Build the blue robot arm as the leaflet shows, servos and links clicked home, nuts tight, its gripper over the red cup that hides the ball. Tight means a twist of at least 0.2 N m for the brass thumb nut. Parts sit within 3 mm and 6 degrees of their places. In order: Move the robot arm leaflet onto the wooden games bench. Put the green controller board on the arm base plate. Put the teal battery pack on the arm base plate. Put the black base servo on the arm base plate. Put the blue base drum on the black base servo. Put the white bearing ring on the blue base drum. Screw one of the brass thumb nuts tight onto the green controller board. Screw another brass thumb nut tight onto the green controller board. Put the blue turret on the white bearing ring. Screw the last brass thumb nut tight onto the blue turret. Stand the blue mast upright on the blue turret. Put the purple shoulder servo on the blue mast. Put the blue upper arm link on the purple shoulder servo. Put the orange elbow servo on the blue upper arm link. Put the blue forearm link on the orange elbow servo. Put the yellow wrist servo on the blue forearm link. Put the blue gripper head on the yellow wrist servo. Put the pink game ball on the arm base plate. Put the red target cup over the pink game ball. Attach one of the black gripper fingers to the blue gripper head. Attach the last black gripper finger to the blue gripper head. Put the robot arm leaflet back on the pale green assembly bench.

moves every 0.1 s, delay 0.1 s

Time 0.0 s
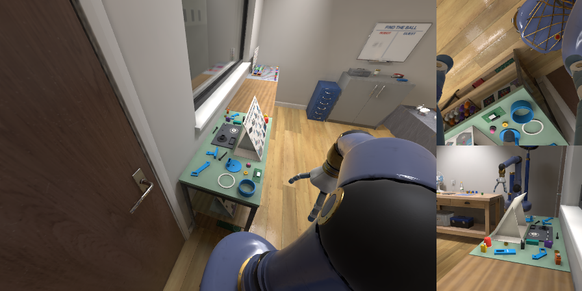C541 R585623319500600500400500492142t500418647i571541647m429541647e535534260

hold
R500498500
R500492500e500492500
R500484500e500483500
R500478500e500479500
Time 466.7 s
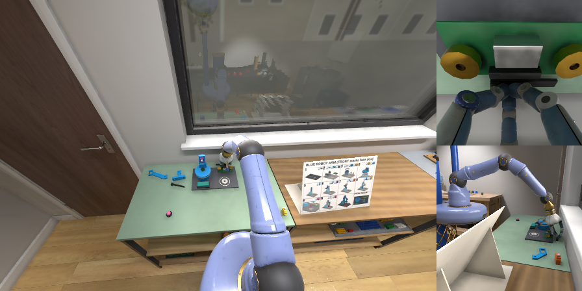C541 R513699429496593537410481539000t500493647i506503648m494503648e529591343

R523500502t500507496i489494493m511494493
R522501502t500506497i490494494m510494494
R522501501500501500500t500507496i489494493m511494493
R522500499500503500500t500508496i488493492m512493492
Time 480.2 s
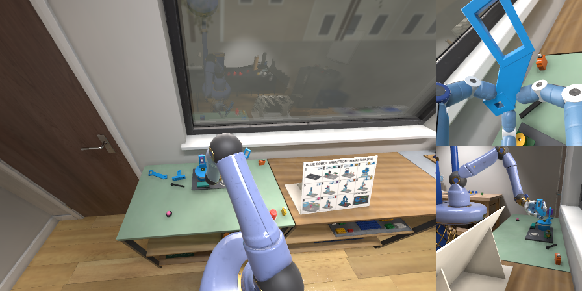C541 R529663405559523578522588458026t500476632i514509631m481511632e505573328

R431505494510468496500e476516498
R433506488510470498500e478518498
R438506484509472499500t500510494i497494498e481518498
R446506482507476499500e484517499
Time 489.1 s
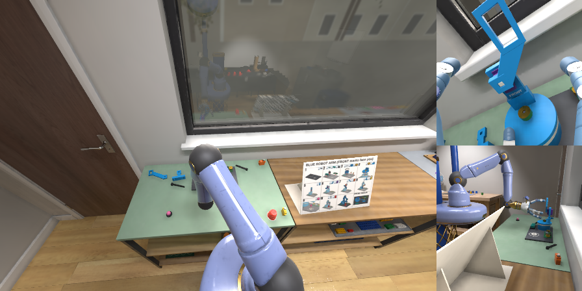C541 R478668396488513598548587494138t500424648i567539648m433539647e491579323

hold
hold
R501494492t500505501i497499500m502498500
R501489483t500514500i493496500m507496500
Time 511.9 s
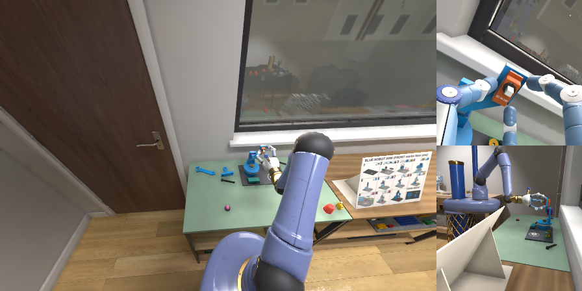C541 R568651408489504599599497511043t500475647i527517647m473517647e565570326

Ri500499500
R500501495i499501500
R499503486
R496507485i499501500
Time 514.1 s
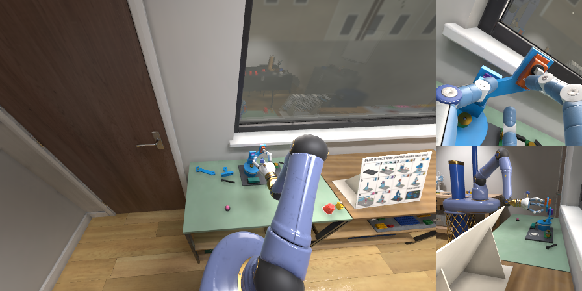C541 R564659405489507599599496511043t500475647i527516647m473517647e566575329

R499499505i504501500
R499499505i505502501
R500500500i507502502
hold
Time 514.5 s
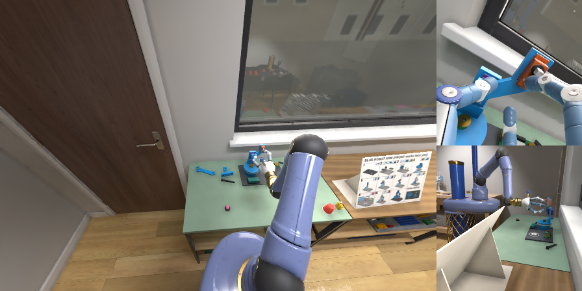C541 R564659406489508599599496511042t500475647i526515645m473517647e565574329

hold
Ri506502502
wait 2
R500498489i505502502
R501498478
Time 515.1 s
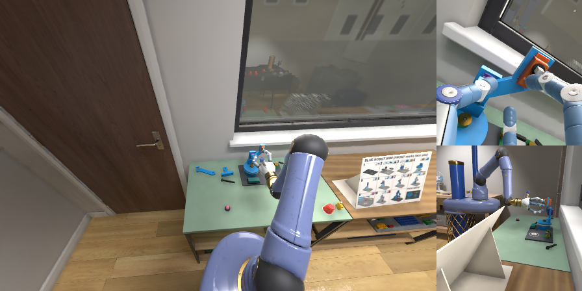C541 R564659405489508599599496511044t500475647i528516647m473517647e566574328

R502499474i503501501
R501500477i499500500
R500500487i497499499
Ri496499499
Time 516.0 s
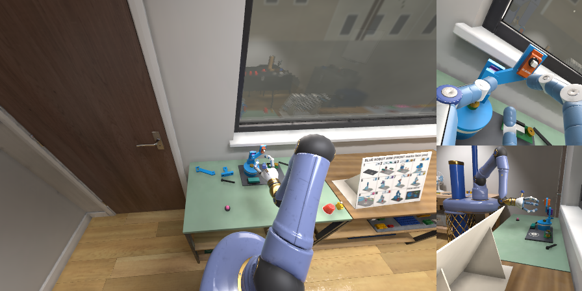C541 R564659395489508599599496511047t500473648i529517648m471517647e568573326

Rt500456501i535520500m463521500
Rt500461496i531517496m472516498
Rm481511496
Rt500489496
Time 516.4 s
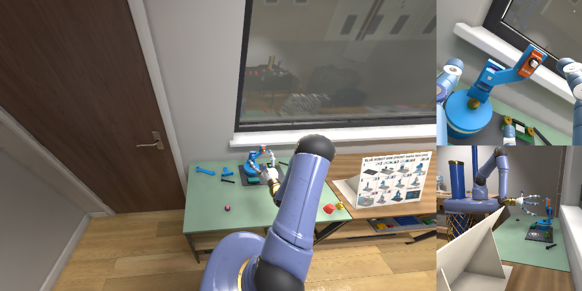C541 R564659395489508599599496511135t500424649i566538648m435538649e568573326

hold
hold
hold
R488504501495500499500t500511500i495498500m504497500
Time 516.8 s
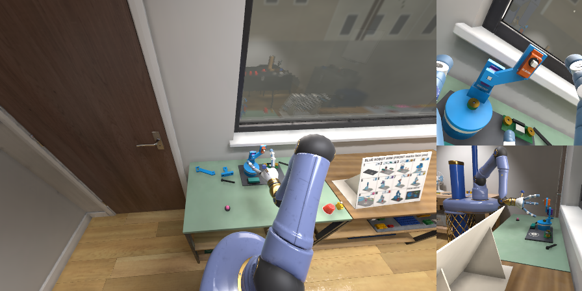C541 R564659395489508599599496511142t500418646i571541647m429541647e568573326

R474509504490500497500t500513501i490495500m509494500
R461512507483499494500t500512500i490495500m509495500
R453515509477498492500t500507499i491495499m508495499
R449516509472498491500t500505499i491494499m509495499
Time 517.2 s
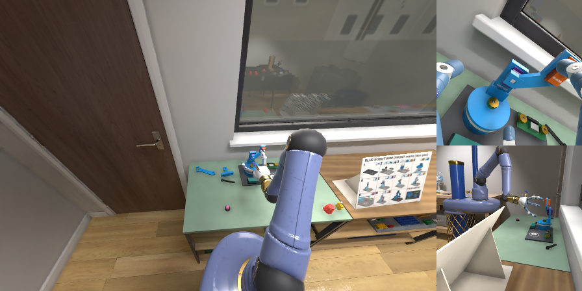C541 R552663397489527596599492513123t500432647i561535647m439535647e560568326

R448517509468497490500t500504500i491494500m509495500
R448516509467496490500t500505500i489494500m510494500
R450515508467495491500t500506500i489494500m510494500
R451515509467495492500t500508500i490494500m510494500
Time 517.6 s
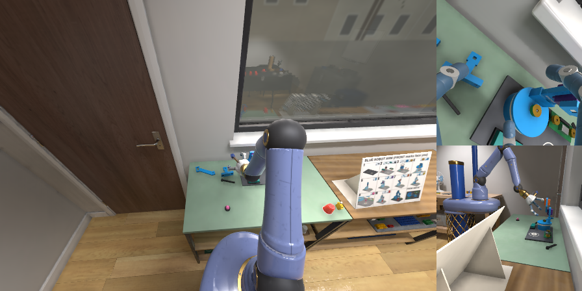C541 R530672401492567574596486523101t500438646i548528647m450529647e540557321

R450516510466494492500t500508500i490494497m510494499
R449517509467493493500t500508500i490494493m510494495e462526520
R450517509469494494500t500508500i490494490m511494491e471537527
R456517509473495495500t500508500i495497494m511494487
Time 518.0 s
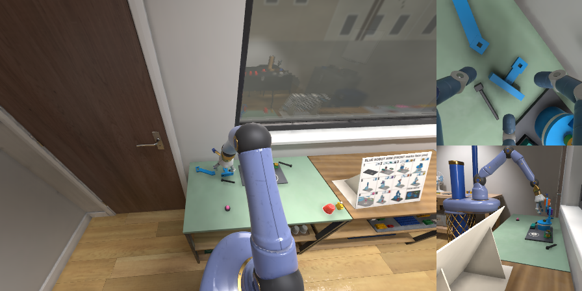C541 R508680404496594533592490539074t500448646i535520642m463521644e522562325

R460518508478495497500t500511495i495498494m504498494
R467518506484496498500t500512491i496498495m503498495
R476517505488497499500t500511489
R486517503t500508495i498499499m503498498
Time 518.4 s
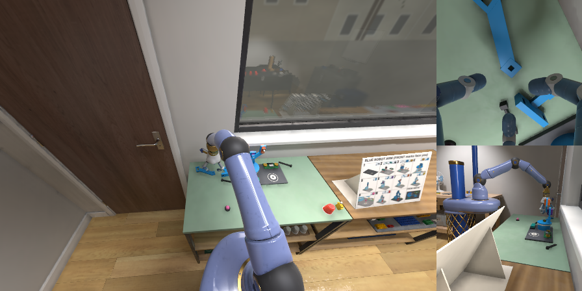C541 R491688406500600503589498546053t500462640i528516634m471516634e513583336

R496515502t500505501i494496497m507496496
R500509500500500500500t500499501i501500500m500501500
Rt500500496i502501500m498501501
hold
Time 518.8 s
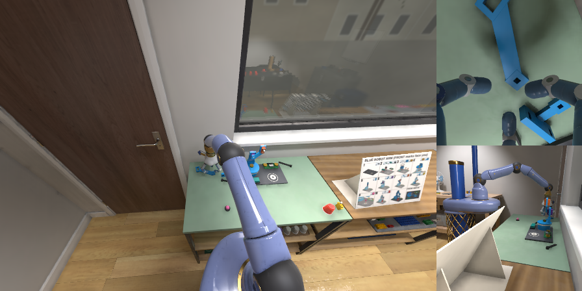C541 R489694407500600499588500547045t500467637i526515632m475515632e511592340

hold
R500510502
R500521504
R500525503500501500500
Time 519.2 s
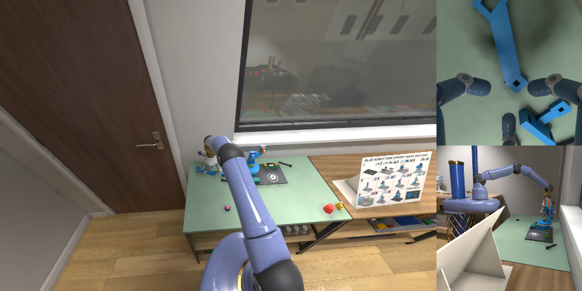C541 R489697408500600499588500547048t500468633i528516632m472515633e511593340

R500523502
R500518501
R500512500
R500506499
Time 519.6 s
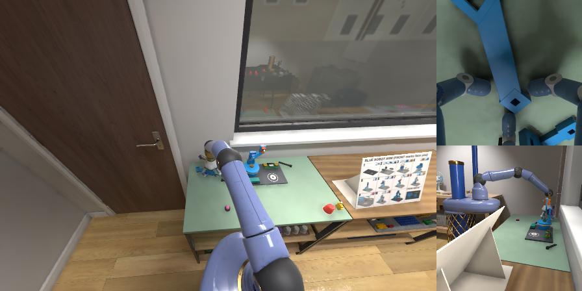C541 R489706408500600499589500546048t500468633i528516632m472515633e510601342

hold
hold
Rt500502500i497499501m502499500
Rt500504500i496497501m504498500
hold
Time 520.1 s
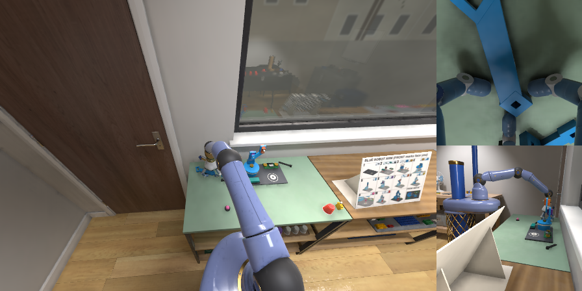C541 R489706408500600500589500546047t500468633i527516632m473516633e510602342

R501501500i496498500m504498500
Rt500505500i496498500m504498500
Rt500506500i496498500m504498500
Ri496498500m504498500
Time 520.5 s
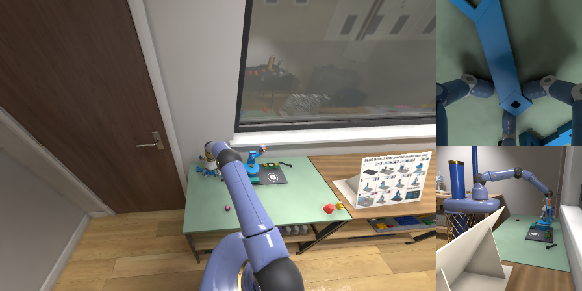C541 R489707408500600500589500546036t500473633i522513632m478513632e510602342

Rt500503500i501500500m499500500
Rt500501498i496498498m504497498
Rt500505496i490495494m510494494
Rt500508495i486492492m514492492
Rt500507496m513494492
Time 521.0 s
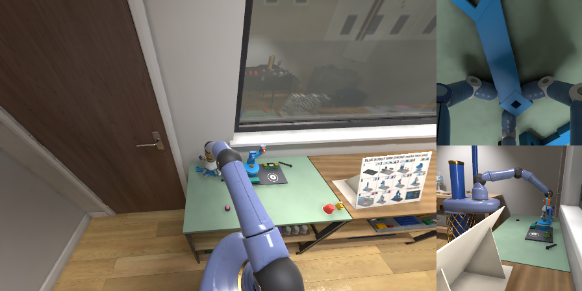C541 R489707408500600500589500546031t500477632i521512632m479511632e510602342

Rm513496493
Rm512499494
hold
Rt500504498
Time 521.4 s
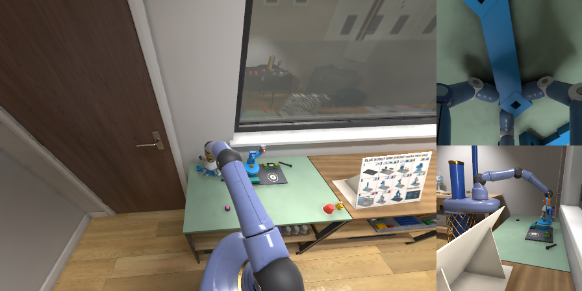C541 R489707408500600500589500546027t500479630i521511631m481508631e510602342

hold
Ri486492492m512500495
hold
R500498500
R501487499500501501500m512500494
R503473497500504503500t500504499i486492491m512500494
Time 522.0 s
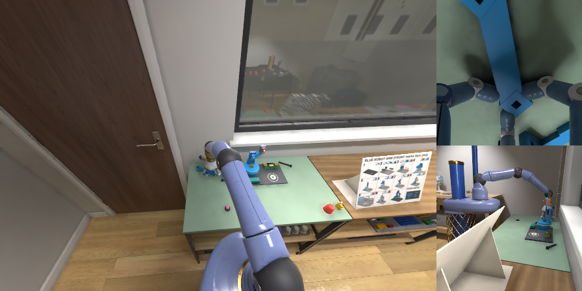C541 R489706408500600500589500546027t500480630i521511632m482508631e510602342

R513464492498514511500
R522461485496525519500m511500495
R529463482493531524500t500504498
R530466480491532526500
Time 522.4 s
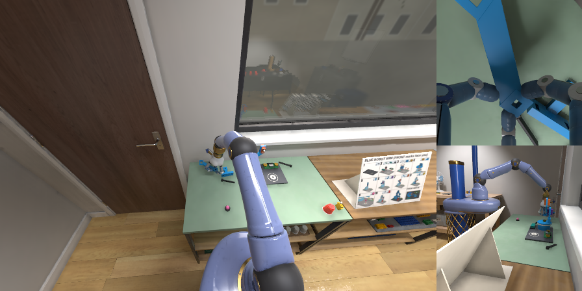C541 R495691404480598499596519521027t500479631i522511632m483509630e520585340

R531468480490533526500
R531469479488533526500
R531470479486532526500i485493490m511501496
R532469478484532526500
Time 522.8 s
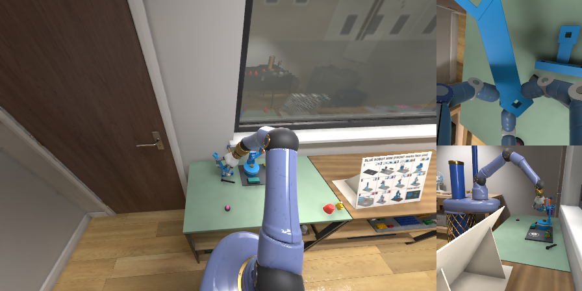C541 R507677395446584505579553470027t500479631i522511632m483509630e546571333

R534467477483533524500
R536465477483534522500
R540466480486536519500
R544468484488539516500
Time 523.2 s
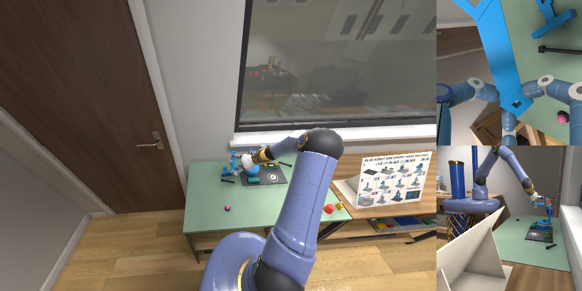C541 R525660385427563525525559423027t500480631i522511632m483510630e566560315

R545474492492540514500
R544480501497540513500
R542486508502539514500i484493489
R540490512505538516500t500503499
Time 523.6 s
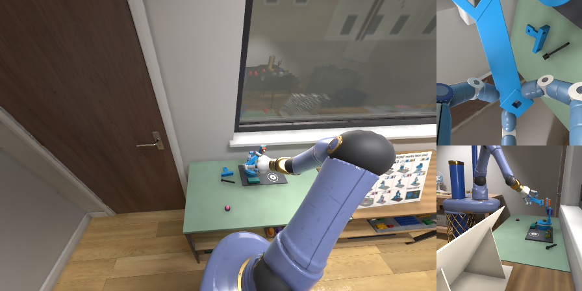C541 R542651385438553558471554421027t500480631i522511632m483510630e570552303

R538495515508536519500
R536497517511534520500m510501496
R534498517512530520500
R530498517512525519500e526527511
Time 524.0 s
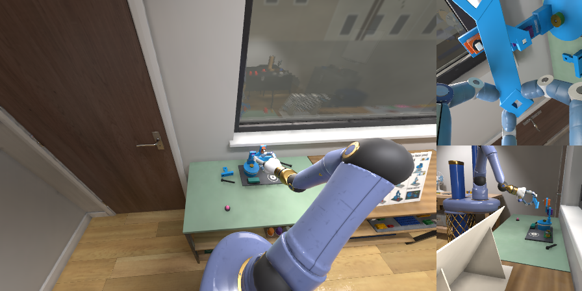C541 R558648392465530589423546455027t500480631i522511632m483510630e577555300

R525499518512520517500e524528512
R519499518510515514500
R510499518507508508500m510501497
R502500517503503503500
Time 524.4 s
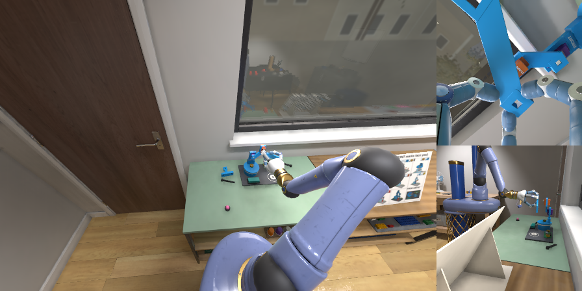C541 R569647400486511598406530483027t500480631i522511632m483510630e586565305

R499500510t500502499
Ri483494488
hold
hold
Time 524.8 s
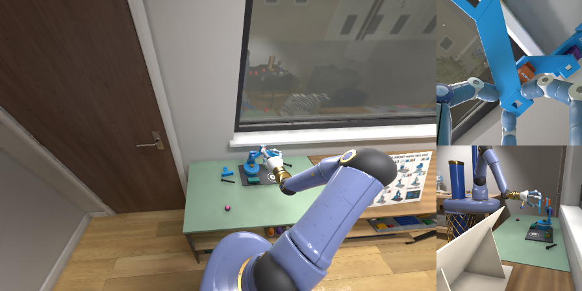C541 R569647403487509599405529485027t500479631i522511632m483510631e587568307

hold
hold
R500502504501501503500
R500504507502503507500
R501504506501503507500
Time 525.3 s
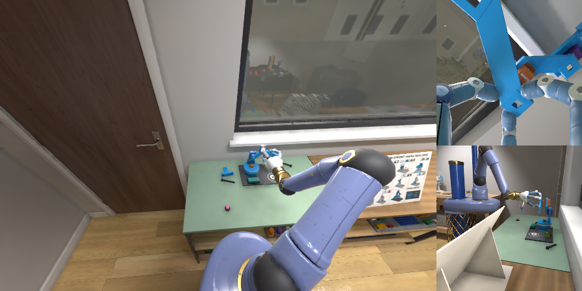C541 R569648404488507599404526486027t500479631i522511632m483510631e587569308

R501503504501502505500
hold
R500500501500500501500
hold
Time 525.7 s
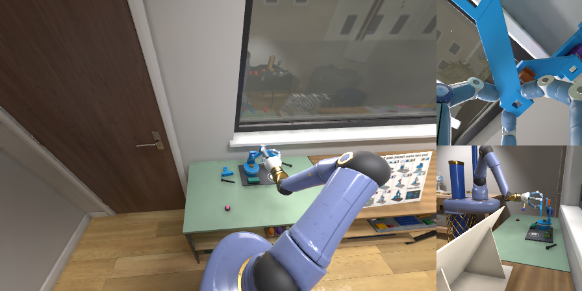C541 R569649406490506599403520489027t500479631i522511632m483510631e589572310

hold
hold
R500499500499500500500i483494487
R500499501
R500499502
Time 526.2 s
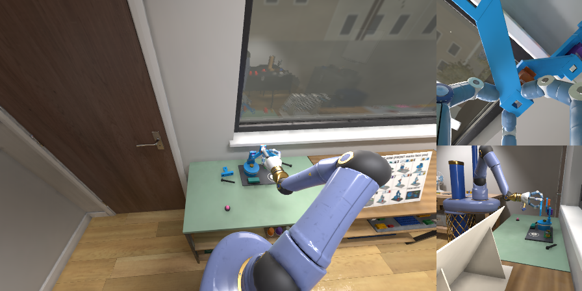C541 R570648406490506599403519489027t500479631i522511632m482510631e589572309

R499500502
R499500502
R500500502
R500500502
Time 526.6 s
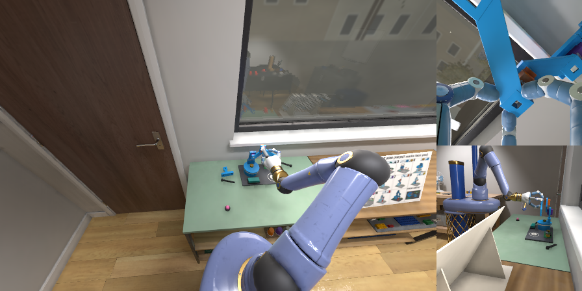C541 R569648407490507599403519489027t500479631i522511631m482510631e588572310

R500500502i482494488
R500500503
hold
hold
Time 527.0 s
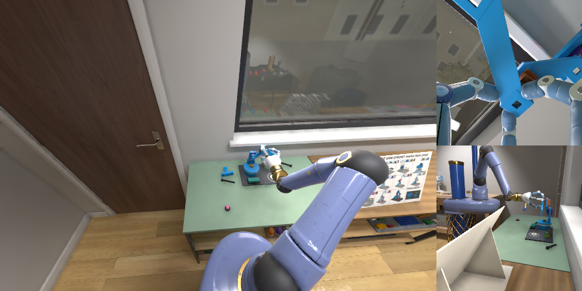C541 R569649408490507599403519489027t500479631i522511631m482510631e588572310

hold
R500499500500501499500
R499499500500501498500
hold
hold
